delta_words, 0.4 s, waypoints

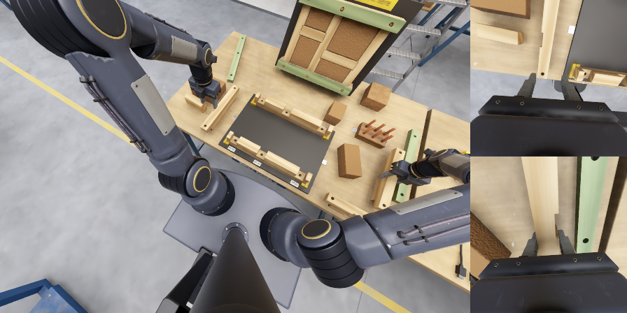R 689 713 168, 0 100 -1, 84 0 -55, 38. L -113 561 464, 1 100 0, 89 0 -46, 51. Base. Head 28 69. Camera 754, 0 93 36, 100 0 0

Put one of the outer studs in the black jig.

R left 30 up 60 away 10 tipaway 0 close 10 L up 1 B501500500
